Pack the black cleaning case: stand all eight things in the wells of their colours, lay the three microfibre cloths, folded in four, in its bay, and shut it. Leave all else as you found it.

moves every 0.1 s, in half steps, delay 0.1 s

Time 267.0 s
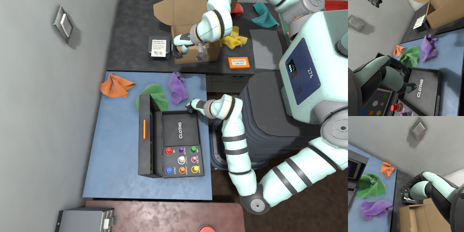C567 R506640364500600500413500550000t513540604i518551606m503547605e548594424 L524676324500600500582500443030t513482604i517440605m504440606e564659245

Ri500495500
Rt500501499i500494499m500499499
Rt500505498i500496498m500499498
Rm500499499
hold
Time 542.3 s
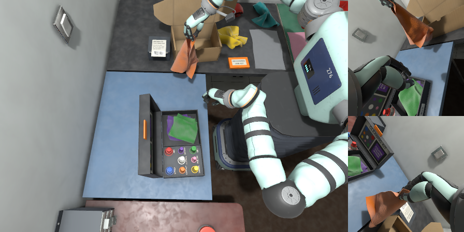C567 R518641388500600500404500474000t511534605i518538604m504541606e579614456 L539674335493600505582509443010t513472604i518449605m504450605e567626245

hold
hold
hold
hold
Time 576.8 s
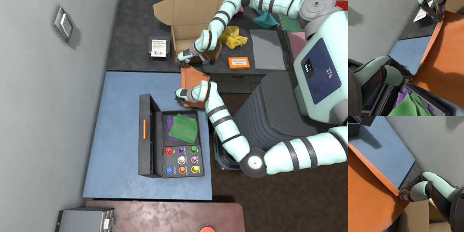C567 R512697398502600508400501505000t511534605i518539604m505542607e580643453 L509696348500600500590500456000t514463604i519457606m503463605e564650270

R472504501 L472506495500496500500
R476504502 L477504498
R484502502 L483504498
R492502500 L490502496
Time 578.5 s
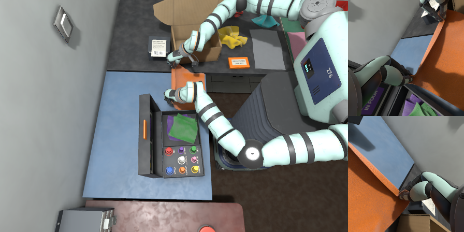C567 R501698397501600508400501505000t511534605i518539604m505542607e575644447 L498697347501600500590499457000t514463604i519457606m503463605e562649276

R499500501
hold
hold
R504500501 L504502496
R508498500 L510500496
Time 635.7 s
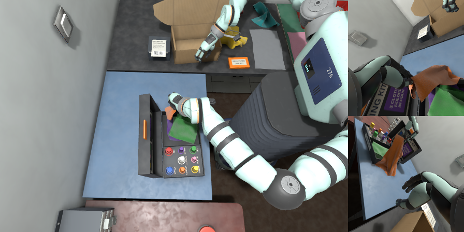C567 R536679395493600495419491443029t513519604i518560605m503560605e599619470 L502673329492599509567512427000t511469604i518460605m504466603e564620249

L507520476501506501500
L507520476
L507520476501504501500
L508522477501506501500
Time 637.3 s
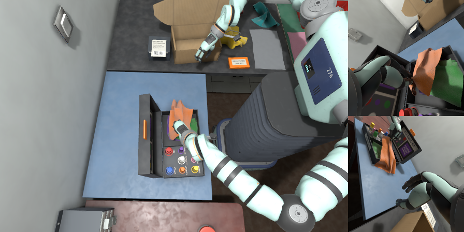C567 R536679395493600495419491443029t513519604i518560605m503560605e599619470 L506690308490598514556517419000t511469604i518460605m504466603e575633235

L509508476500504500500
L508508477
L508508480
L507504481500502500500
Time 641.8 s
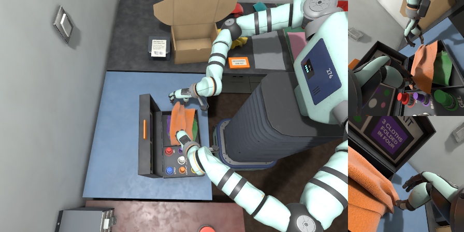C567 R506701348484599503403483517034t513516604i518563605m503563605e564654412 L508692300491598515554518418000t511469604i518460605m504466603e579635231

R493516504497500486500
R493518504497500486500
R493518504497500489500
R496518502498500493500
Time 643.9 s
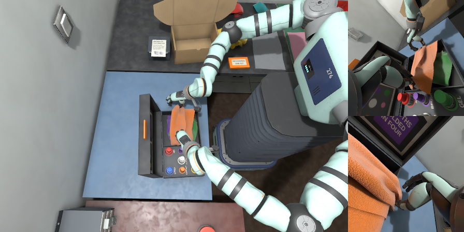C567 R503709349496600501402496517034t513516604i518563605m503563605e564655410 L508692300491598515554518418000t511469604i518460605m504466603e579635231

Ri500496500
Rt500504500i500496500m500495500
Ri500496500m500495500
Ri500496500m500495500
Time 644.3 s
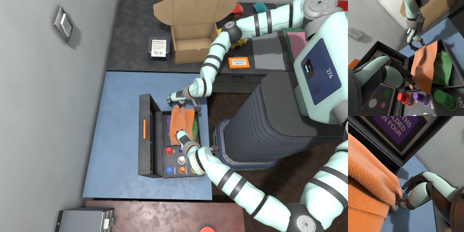C567 R503709349496600501402496517026t513519604i518559605m503558605e564655410 L508692300491598515554518418000t511469604i518460605m504466603e579635231

Rt500503500i500496500m500495500
Rt500503500i500496500m500495500
Rt500503500i500496500m500495500
Rt500503500i500496500m500495500
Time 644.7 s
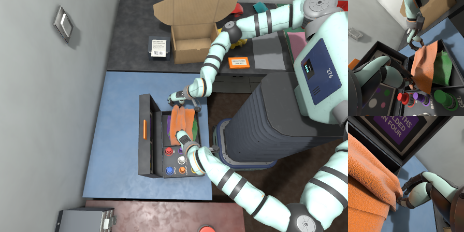C567 R503709349496600501402496517017t513523604i518554605m503551605e564655410 L508692300491598515554518418000t511469604i518460605m504466603e579635231

Rt500503500i500496500m500495500
Rt500504500i500496500m500495500
Ri500495500m500495500
Rt499504500i500495500m500495500
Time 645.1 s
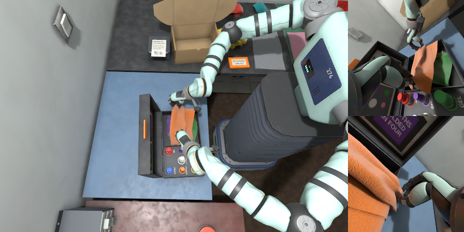C567 R503709349496600501402496517008t513526604i518549605m503545605e564655410 L508692300491598515554518418000t511469604i518460605m504466603e579635231

Rt499504500i500495500m500495500
Ri500495500m500495500
Rt500504500i500495499
Rt500504500i500494498
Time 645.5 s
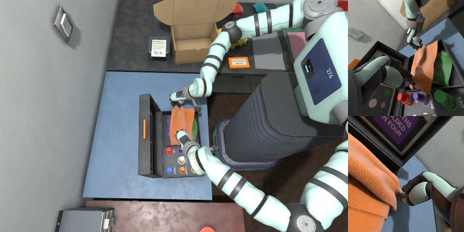C567 R503709349496600501402496517000t512530604i518544606m503540606e564655410 L508692300491598515554518418000t511469604i518460605m504466603e579635231

Rt500505500
Rt500506500
Rt500507500i499496499
Rt501507498i498498499m500498499
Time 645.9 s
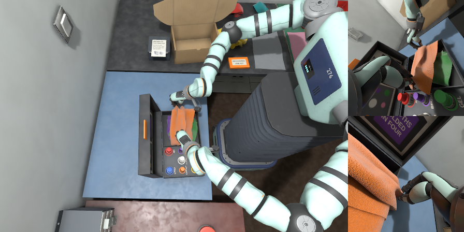C567 R503709349496600501402496517000t512531605i519542605m503538606e564655410 L508692300491598515554518418000t511469604i518460605m504466603e579635231

Rt502515494i498491496m501496497
Rt503524490i497485494m501493496
Rt504527488i498484492m501493495
Ri497486493
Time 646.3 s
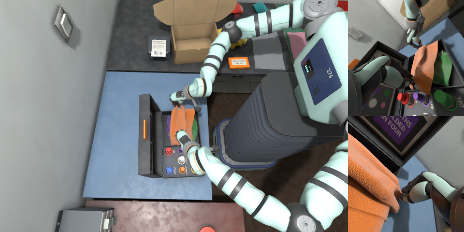C567 R503709349496600501402496517000t511531606i518540605m504537605e564655410 L508692300491598515554518418000t511469604i518460605m504466603e579635231

hold
hold
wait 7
Rm501494497
hold
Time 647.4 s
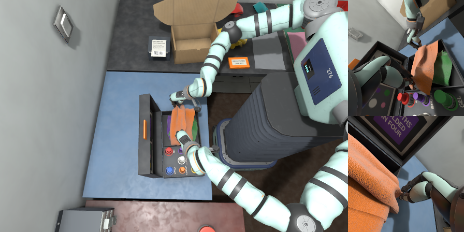C567 R503709349496600501402496517000t511534605i519541605m503536604e564655410 L508692300491598515554518418000t511469604i518460605m504466603e579635231

hold
R501498501
R503496500 L503498500
R503492500500498500500 L504496498
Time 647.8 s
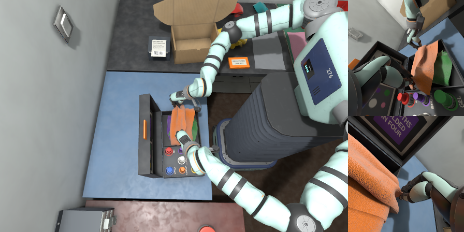C567 R503709349496600501402496517000t511534605i519541605m505537605e564655410 L508692300491598515554518418000t511469604i518460605m504466603e579635231

R503486500499496499500 L504494498
R504480498499494499500e493482507 L506492497
R504476498500494500500 L507490496
R504474498500494500500 L507488496
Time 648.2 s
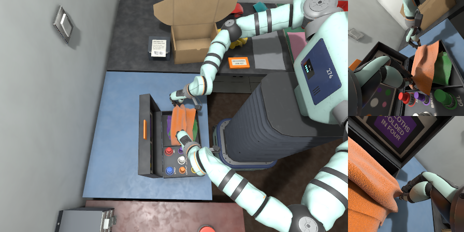C567 R504706348497600500401497515000t511534605i519541605m505537605e564653411 L509691299491598515554518418000t511469604i518460605m504466603e580634230

R504472498500494500500 L507488496e500486497
R506474497500494500500 L507490496
R508474497500494500500 L508490494
R511472497500494500500 L513488493
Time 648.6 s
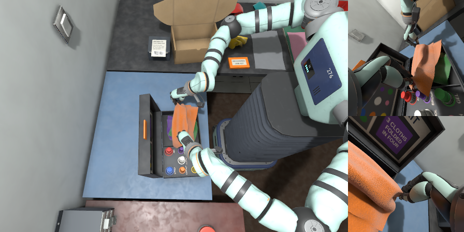C567 R504700348497600501401497511000t511534605i519541605m505537605e563650413 L510688298490598515554518418000t511469604i518460605m504466603e581631228

R513470495499492499500 L517488494
R517470494500492497500 L517488494500502500500
R520472494500492497500 L520488494
R518472495500490500500 L521488492
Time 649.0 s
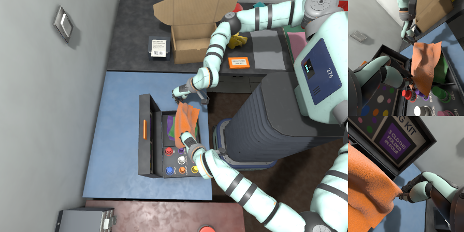C567 R507693346498600500400498504000t511534605i519541605m505537605e562648414 L513685296490598515553518417000t511469604i518460605m504466603e583629226

R518470495500490500500 L520488494
R520470494500492497500 L518488493499502499500
R518470495500492497500 L518488493
R518474495500492497500 L518488495
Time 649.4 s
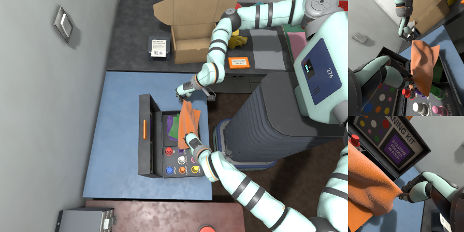C567 R511686345499600500400499497000t511534605i519541605m505537605e561645416 L517682294491599515553517417000t511469604i518460605m504466603e587627223

R515478495500494497500 L515490495
R511482497499494499500 L511492497
R508490500 L508496500
R506496500 L507498501
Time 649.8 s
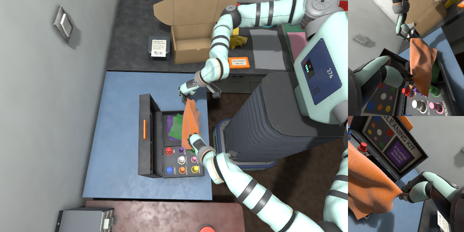C567 R514681343500600500400500492000t511534605i519541605m505537605e561643417 L520680293491599514553517417000t511469604i518460605m504466603e589625221

L504500501
hold
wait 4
L502500504
hold
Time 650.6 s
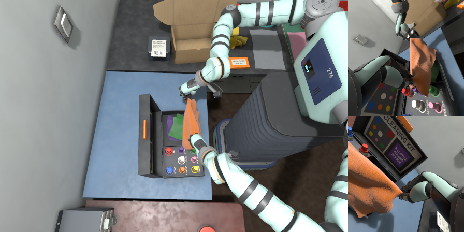C567 R514680343500600500400500491000t511534605i519541605m505537605e560642417 L520680293491599514553517417000t511469604i518460605m504466603e589624221

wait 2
R503500503
R504498501 L504500501
R508498500500498500500 L508500500
R516496498 L513496498499500499500
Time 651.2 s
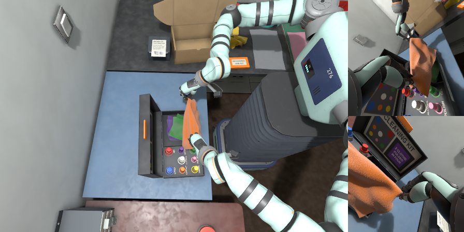C567 R515680343500600500400500491000t511534605i519541605m505537605e560642417 L520679293491599514553517417000t511469604i518460605m504466603e589624221

R523494497500498500500 L517494494496498499500
R527490495e494486500 L521492492496498499500
R531488494500498500500 L524490492497498497500
R532488492500496500500 L524490492496498496500
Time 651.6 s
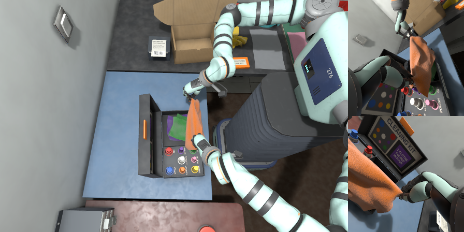C567 R519678342500600500401500490000t511534605i519541605m505537605e560641418 L523678291492599512554515417000t511469604i518460605m504466603e592622219

R532488492 L524490492494498497500
R534490494500498500500 L524492492
R531490494500496500500 L524494492497498497500
R531494494501496499500 L524496492496498496500
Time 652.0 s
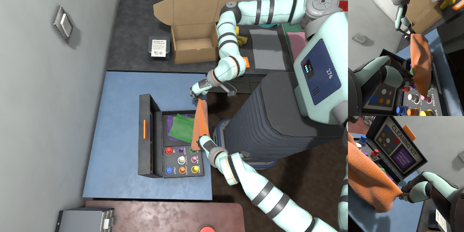C567 R526675340499600500401499488000t511534605i519541605m505537605e559639418 L528676289493599509555512417000t511469604i518460605m504466603e595618217

R531500494501496499500 L520496491
R531502494499496499500 L518498493
R528504494 L517502491499498499500
R525506494500498500500 L514504494
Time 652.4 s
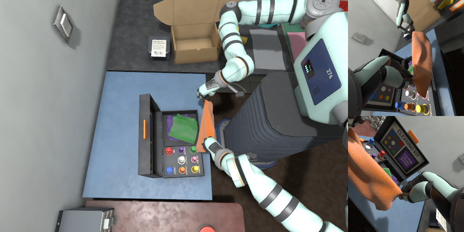C567 R531675338500600500401500485000t511534605i519541605m505537605e559639417 L532675287495600508556509418000t511469604i518460605m504466603e599616215

R521506495500496500500 L511502494500498500500
R516504498 L508502497
R508504500 L506502500
R504502501
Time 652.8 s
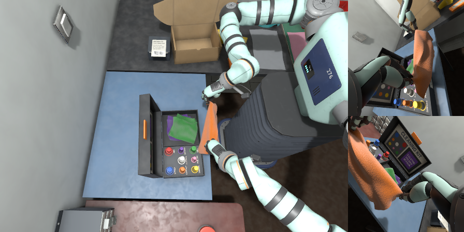C567 R537676337500600500402500483000t511534605i519541605m505537605e559639416 L535675285495600507557509419000t511469604i518460605m504466603e601615214

hold
hold
hold
hold
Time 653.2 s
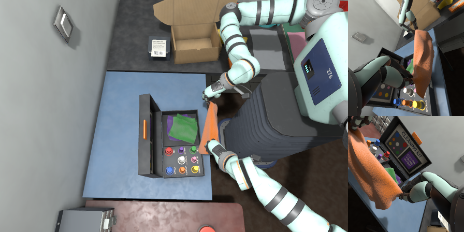C567 R537676337500600500402500483000t511534605i519541605m505537605e559639416 L535675285495600507557509419000t511469604i518460605m504466603e601615214

hold
R503458503 L503458503
R500428503 L501428501
R493488502 L493488502e490488504
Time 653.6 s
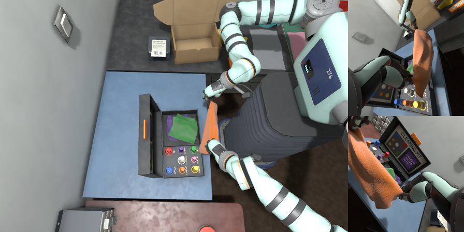C567 R537672337500600500402500483000t511534605i519541605m505537605e558636416 L535671285495600507557509419000t511469604i518460605m504466603e602613214

R487552502e503518497 L487552502e478520509
R507512501e503510500 L507510501
R531452502 L530452501
R511492503 L511490503
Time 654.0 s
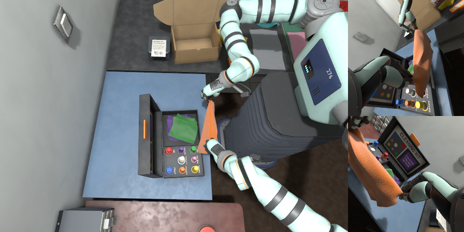C567 R535673337500600500401501483000t511534605i519541605m505537605e558636416 L534673285496600507557508418000t511469604i518460605m504466603e601612215

R480550503 L483550503
R494512503 L494512503
R524456501 L524454501
R520494502 L520490500
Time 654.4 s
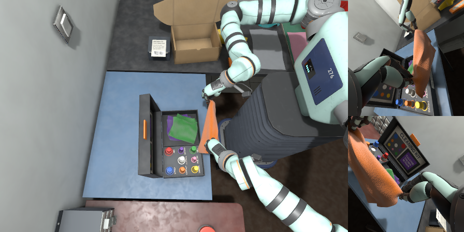C567 R536671337500600500402500483000t511534605i519541605m505537605e559636416 L534671285496600507557509419000t511469604i518460605m504466603e601613215

R497556503 L499554501
R489554503 L489554503
hold
R500506503 L500504503
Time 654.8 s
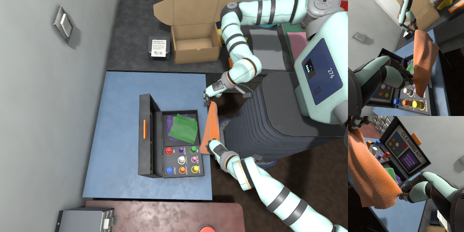C567 R538675337500600500402500483000t511534605i519541605m505537605e559639416 L536674285495600507557509419000t511469604i518460605m504466603e601614215

hold
hold
L504500501
hold
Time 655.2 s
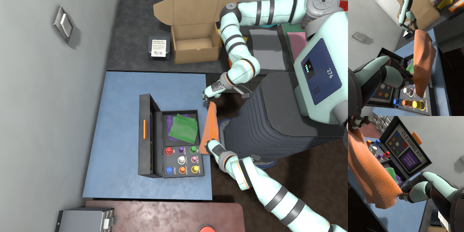C567 R537676337500600500402500483000t511534605i519541605m505537605e559640416 L535675285495600507557509419000t511469604i518460605m504466603e601615215

hold
hold
hold
hold
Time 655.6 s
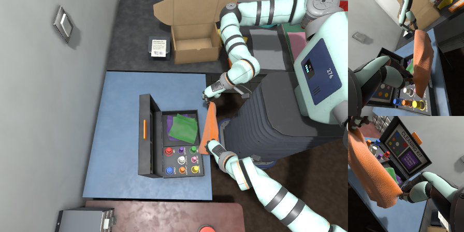C567 R537676337500600500402500483000t511534605i519541605m505537605e559640416 L535675285495600507557509419000t511469604i518460605m504466603e601615215

hold
hold
hold
hold
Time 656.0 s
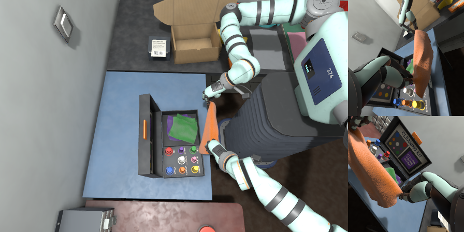C567 R537676337500600500402500483000t511534605i519541605m505537605e559640416 L535675285495600507557509419000t511469604i518460605m504466603e601614215

hold
hold
hold
hold
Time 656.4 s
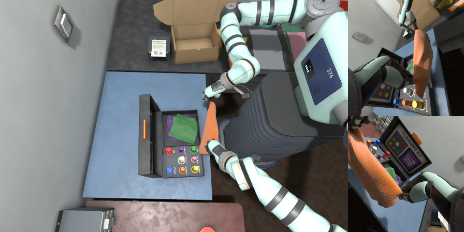C567 R537676337500600500402500483000t511534605i519541605m505537605e559640416 L535675285495600507557509419000t511469604i518460605m504466603e601614215

hold
hold
hold
hold
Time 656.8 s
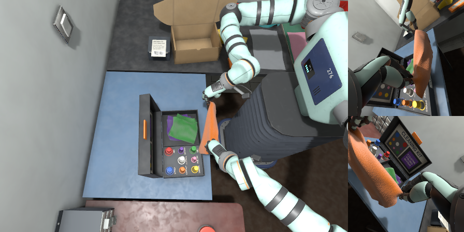C567 R537676337500600500402500483000t511534605i519541605m505537605e559640416 L535675285495600507557509419000t511469604i518460605m504466603e601614215

hold
hold
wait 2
R500502500 L501502501
R497506500 L500504500
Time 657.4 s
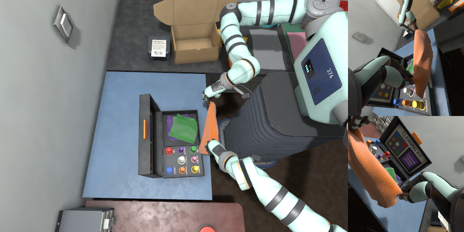C567 R537676337500600500402500483000t511534605i519541605m505537605e559640416 L535675285495600507557509419000t511469604i518460605m504466603e601614215

R492510500500500503500 L497506500501502501500
R487514499 L496508499
R483516498499500504500 L493510496501502501500
R480518498499500504500 L491512497503502503500
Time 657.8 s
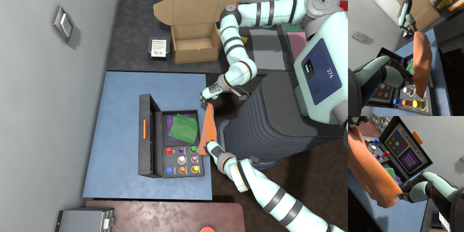C567 R535678336499600500402499483000t511534605i519541605m505537605e560641415 L534677284495600508557510418000t511469604i518460605m504466603e601615215

R482520496499500504500 L491512497
R482520496499500504500 L493510496501502501500
R479520496497500506500 L493510496503502503500
R479518496497500506500 L491512497
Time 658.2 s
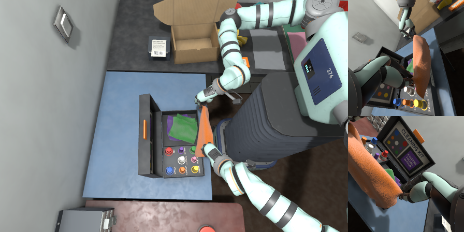C567 R529682335496600499402496483000t511534605i519541605m505537605e560644414 L532679283494599510555512417000t511469604i518460605m504466603e600618215

R480518498500500506500 L492512500501502501500
R482518499500498506500 L490510499501502501500
R482516499499498504500 L489508500501502501500
R480514500499498504500 L489506500
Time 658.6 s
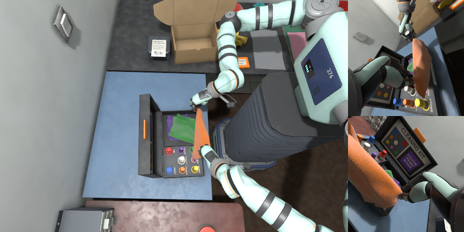C567 R524686334492600499402492482000t511534605i519541605m505537605e561646413 L529681282493599512554514417000t511469604i518460605m504466603e599620215

R480514500499498504500 L487506502501502501500
R482514499499500504500 L486506500
R482514499497500506500 L487506502500502503500
R480514500497498506500 L487508502
